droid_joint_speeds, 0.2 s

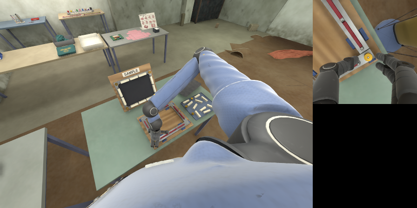R joints 78 32 -121 136 -69 -34 39, 381 -136 60, 0 1 -100, -87 49 0, 47, tips 0 -28 177, 15 40 178, -15 43 178. Torso joints 914. Base. Camera 126 -35 872, 56 -24 -80, -39 -92 0

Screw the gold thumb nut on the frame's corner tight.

[0.04, 0.00, -0.04, 0.03, 0.06, 0.04, -0.28, 0.73, 0.000, 0.017, 0.002, 0.000, -0.016, 0.004, 0.000, -0.007, -0.003, -0.002, 0.000, 0.000, 0.00]
